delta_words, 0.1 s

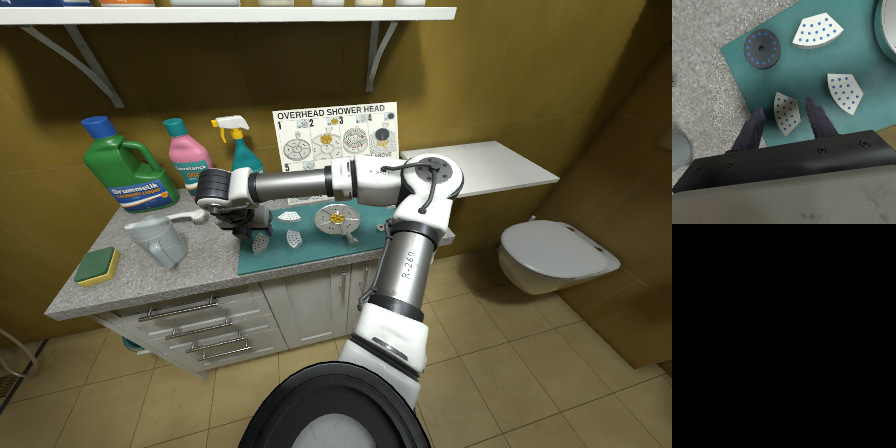R -214 442 426, -1 91 42, 100 1 1, 56. Camera 501, 0 70 72, 100 0 0

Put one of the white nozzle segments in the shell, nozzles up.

R down 2 cw 1
